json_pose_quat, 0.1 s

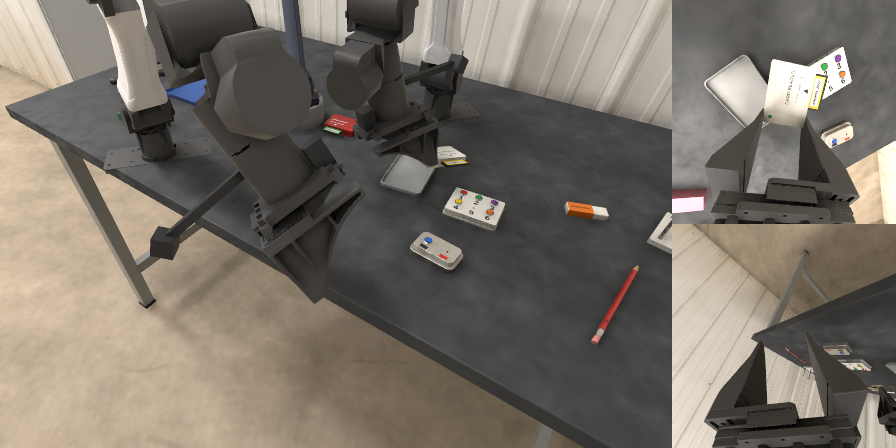R 545 -105 117, 38 47 -80, -91 1 -42, 55. L 307 146 77, 16 25 -96, 98 5 18, 49. Camera 804 -150 442, -70 20 -68, 27 96 0
{"right": {"position": [0.545, -0.105, 0.117], "rotation": [0.317, -0.704, 0.635, 0.017], "gripper": 0.055}, "left": {"position": [0.307, 0.146, 0.077], "rotation": [0.025, -0.671, -0.726, -0.148], "gripper": 0.049}}

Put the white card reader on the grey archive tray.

{"left": {"position": [0.304, 0.143, 0.077], "rotation": [0.029, -0.623, -0.772, -0.126], "gripper": 0.039}}
